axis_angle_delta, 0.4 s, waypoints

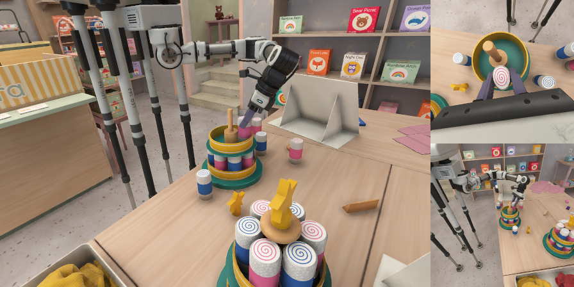R 643 -53 962, -46 -20 -87, -40 91 0, 33. Base. Camera 1026 -643 1274, -58 66 -49, 77 63 -6

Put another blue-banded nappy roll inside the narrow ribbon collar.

position: 0.0 0.0 -0.1; rotation: 0.25 -0.96 0.11 0.2; gripper: 6.0
base: 0.0 0.0 0.0
